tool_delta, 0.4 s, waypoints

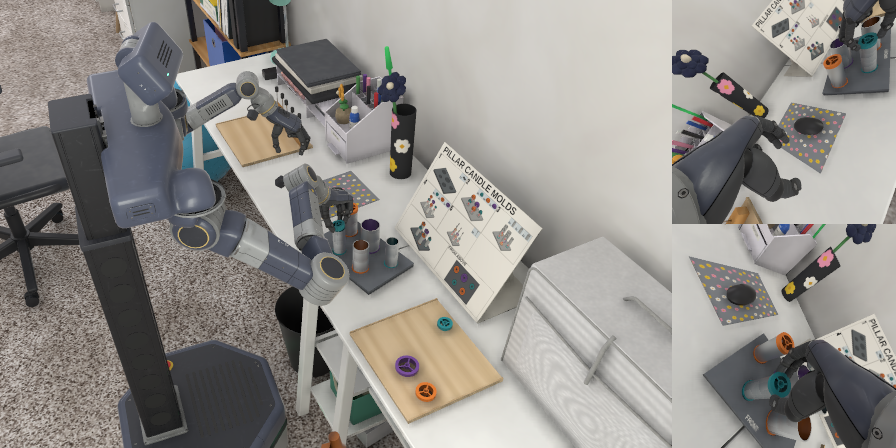R -11 1208 1426, 18 98 -12, 56 0 83, 32, tips 16 22 124, 24 69 125, 6 69 125, -10 43 56, -22 42 50. L -155 1161 1721, 0 100 -1, -100 0 8, 55, tips 15 -12 125, 24 -82 125, 6 -81 125, -10 -40 66, -22 -39 59. Base. Camera 1323, -1 65 76, 100 1 0

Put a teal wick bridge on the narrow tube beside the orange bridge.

R495500506500524500485t501512498i499493498m500495498r500500500l500500500 L500500500500500500501t500500500i500499500m500500500r500500500l501499500 B500500500
